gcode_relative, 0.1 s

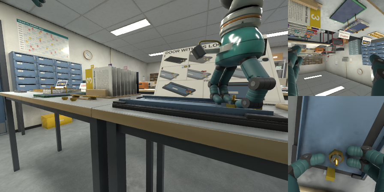R 448 27 16, 0 1 -100, 90 44 1, 35, tips 0 -27 130, 12 26 131, -12 25 130. L 206 578 335, 65 58 -50, -63 78 8, 126, tips 0 75 145, 12 -74 147, -12 -74 147. Base. Camera 166 54 59, 81 58 -9, 58 -81 0

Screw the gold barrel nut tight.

T1 G91 G1 X0.0 Y0.0 Z0.4 A0.0 B0.0 C1.5 S35.4
